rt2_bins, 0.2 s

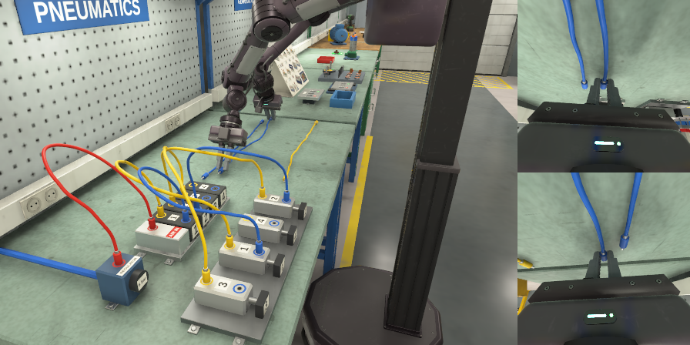R 520 -315 28, 1 -56 -83, 100 3 0, 12. L 506 220 27, -1 55 -83, -100 -2 0, 12. Base. Camera 50 1164 510, 30 -85 -43, -94 -33 0

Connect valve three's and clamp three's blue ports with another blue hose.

0 127 139 157 158 128 127 254 128 113 157 99 128 128 255 128 128 128
